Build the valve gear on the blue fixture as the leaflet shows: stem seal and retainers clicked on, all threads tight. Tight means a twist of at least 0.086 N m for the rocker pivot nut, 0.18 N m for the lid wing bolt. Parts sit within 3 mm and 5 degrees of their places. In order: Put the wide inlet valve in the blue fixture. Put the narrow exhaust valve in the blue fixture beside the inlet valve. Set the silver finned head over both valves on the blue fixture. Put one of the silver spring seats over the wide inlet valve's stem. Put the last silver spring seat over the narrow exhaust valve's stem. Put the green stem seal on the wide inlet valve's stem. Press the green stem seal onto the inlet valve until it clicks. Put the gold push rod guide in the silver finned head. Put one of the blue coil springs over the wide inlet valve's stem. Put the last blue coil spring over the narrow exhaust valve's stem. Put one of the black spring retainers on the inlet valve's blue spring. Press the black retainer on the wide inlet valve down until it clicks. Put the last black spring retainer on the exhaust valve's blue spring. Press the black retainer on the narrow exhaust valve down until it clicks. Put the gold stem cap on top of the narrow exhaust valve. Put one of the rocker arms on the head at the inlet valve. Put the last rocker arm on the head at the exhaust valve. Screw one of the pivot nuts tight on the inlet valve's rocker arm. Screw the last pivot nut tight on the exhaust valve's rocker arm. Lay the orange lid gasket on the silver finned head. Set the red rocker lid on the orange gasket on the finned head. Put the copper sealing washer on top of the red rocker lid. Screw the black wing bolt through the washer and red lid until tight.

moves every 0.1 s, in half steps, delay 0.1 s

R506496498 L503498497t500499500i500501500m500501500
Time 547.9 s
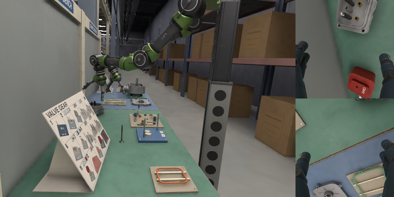C510 R440560645500600500403500523126t500425646i512574647m488574647e503474633 L411555585458588522587546482126t500575645i512426647m488426647e498493537

R497498500502500506500 L502496496500502500500t500491500i500509500m500509500
R481502503503500513500 L502490490497504500500t500488500i500512500m500512500
R474506504506498522500 L502488487496506501500t500489500i500511500m500511500
R483500502505496527500 L501488486494508500500t500489500i500511500m500511500
R497498497507492529500 L501490486494508500500t500489500i500511500m500511500
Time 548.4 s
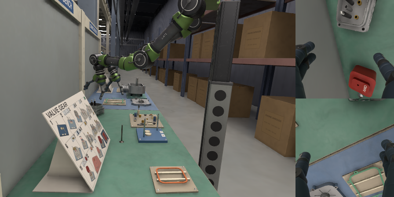C510 R436561646493600502403492523126t500425646i512574647m488574647e503474633 L411554584458588522586546480107t500563646i512439647m488439647e498493537

R508494493508490530500 L501490486496508498500t500489500i500511500m500511500
R511488491509486532500 L500490484496508501500t500489500i500511500m500511500
R513480481514470538500 L499490477493512501500t500489500i500511500m500511500
R515474471524452543500 L496488469490518501500t500489500i500511500m500511500
R518466457532426533500 L496486459489524502500t500489500i500511500m500511500
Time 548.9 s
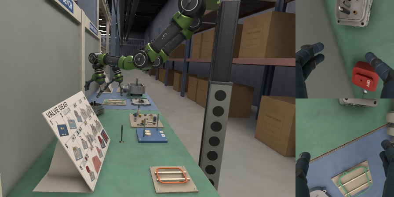C510 R436559644470595506405469510126t500425646i512574647m488574647e520494628 L411552580460589521585545472073t500546646i512456647m488456647e497493537

R518460447537408515500 L495484451486528505500t500489500i500512500m500512500
R514456443539398496500 L497486444485530508500t500488500i500512500m500512500
R511460443537396478500 L494486441484532509500t500488500i500512500m500512500
R509464447531398462500 L493488440482534507500t500487500i500513500m500513500
R508468448526400454500 L490488440481534506500t500496499i500503499m500503499
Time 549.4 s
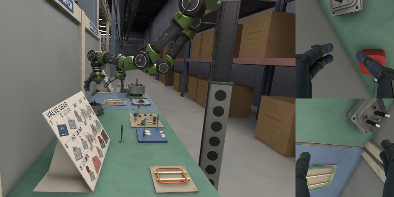C510 R439551634461592503423470443126t500425646i512574647m488574647e533504619 L410550570461590521575544451038t500528646i512473647m488473647e498494534

R506476455519412452500 L491488438480536504500t500485495i500512497m500512497
R507484462513428460500 L494488439480536501500t500497499i500503499m500503499
R506490476506454473500 L494488439479536500500t500487496i500511497m500511497
L493488440479536497500t500502502i500500501m500500501
L493488440479536494500t500494498i500505499m500505499
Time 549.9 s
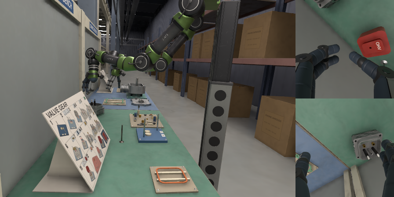C510 R440548626488599500459495409126t500425646i512574647m488574647e526500614 L407548558464592518559537428013t500515643i512484645m488484645e499496531

L493488443478536493500t500485494i500512496m500512496
R503500500500500500500 L493488443479536492500t500504502i500498502m500498502
L491490441481536490500i500494503m500494503
L491490441482536489500
R503498500 L493492440482536489500
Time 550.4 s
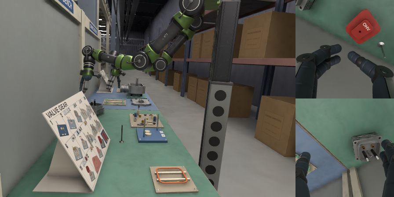C510 R440548626489599500461496408126t500425646i512574647m488574647e526500614 L406546546474596513539523411015t500516645i512484646m488484646e496495528

L494492441484538488500i500499500m500499500
L493492443484538488500
L491492441485538489500
L493492440486538491500
L493494440489538491500
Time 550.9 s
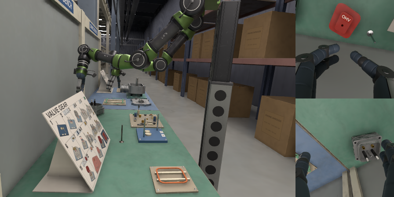C510 R440548626489599500461496408126t500425646i512574647m488574647e526500614 L404545533486599508515510402020t500519646i512482647m488482647e494493525

L494494439489540491500
L493494440489540491500
L494496441491538492500
L494496447492534494500
L495498451493532495500
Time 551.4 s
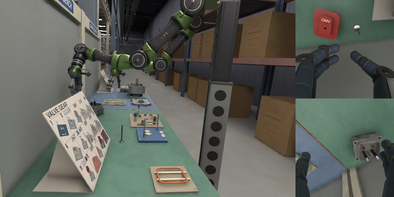C510 R440548625489599500460496408126t500425646i512574647m488574647e526500614 L402544521494600504487503401020t500519646i512482647m488482647e493493521

L494498457495530494500
L496500461495526494500
L498500467496522495500
L499502472497518497500
L500504479497514497500
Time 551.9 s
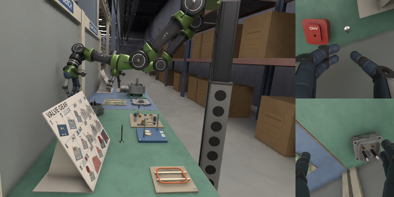C510 R440548625489599500460496408126t500425646i512574647m488574647e526500614 L401544512499600501469501405020t500519646i512482647m488482647e493494518

L500506484499510498500
L501504492499506498500
hold
hold
hold
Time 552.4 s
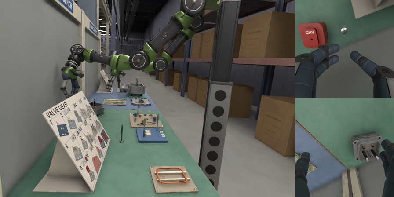C510 R440548625489599500460496408126t500425646i512574647m488574647e526500614 L400545509500600500463500407020t500519646i512482647m488482647e493494516

L504498502
hold
R504498502
R506498500
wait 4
R503506500e494506500 L503506500e496504501
R504520502e494520500 L503520500e496520501
R503540503e496538501 L503540500e496536501
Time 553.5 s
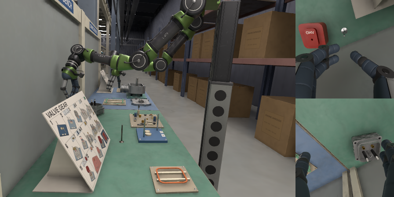C510 R440548625489599500460496408126t500425646i512574647m488574647e526500614 L401546510500600500463500407020t500519646i512482647m488482647e493494516

R501558502e496548501 L503556500e496548501
R501568502e496552501 L501566502e496552501
R503562500e496552501 L501562502e496552501
R503556500e497552500 L503558500e496552501
R503552500e496552501 L503550500e496552501
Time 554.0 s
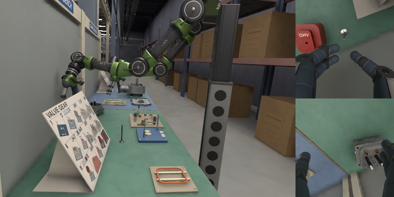C510 R440559626489599500460496408126t500425646i512574647m488574647e526510614 L400557510501600500463500407020t500519646i512482647m488482647e493504516

R503554500e494552500 L503552500e496552501
R503552500e494552500 L503550500e496552501
R503544500e494552500 L503544500e496552501
R501528502e494540500 L503528500e496540501
hold
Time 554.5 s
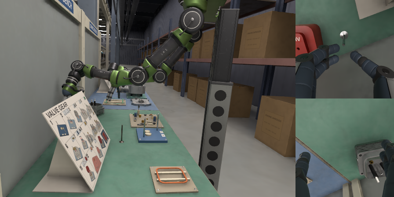C510 R440570625489599500460496408126t500425646i512574647m488574647e526521614 L400568509500600500463500407020t500519646i512482647m488482647e493515516

hold
hold
L502516506
L499536508498500501500
R503500500 L498550510
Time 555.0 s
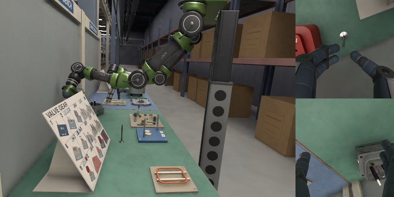C510 R440572626489599500461496408126t500425646i512574647m488574647e526524614 L401570509500600500463500407020t500519646i512482647m488482647e493518516

L500548506
L503538503
L504528502501500502500
L504518502
hold
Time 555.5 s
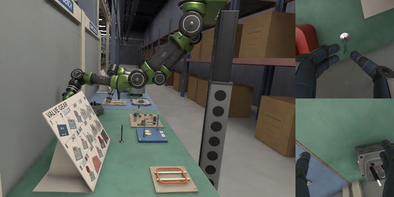C510 R440572626489599500460496408126t500425646i512574647m488574647e526524614 L400579511500600500463500407020t500519646i512482647m488482647e493518517

hold
hold
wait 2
L503496500
L506494500
hold
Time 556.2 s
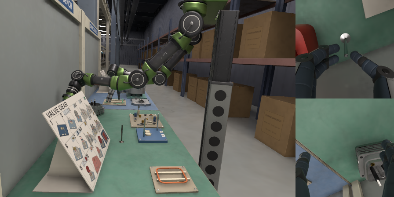C510 R440572625489599500460496408126t500425646i512574647m488574647e526524614 L400580511500600500463500407020t500519646i512482647m488482647e493518517

hold
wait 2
Lt500495499i500505498
hold
Li500505498
Lt500496500i500505498
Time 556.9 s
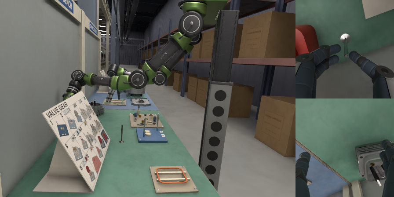C510 R440572625489599500460496408126t500425646i512574647m488574647e526524614 L400580511500600500463500407015t500516645i512485645m488482647e493519517

Lt500496500i500505498
Lt500496499i500505498
Lt500495499i500504499
L503498500t500495499i500504499
Lt500495499
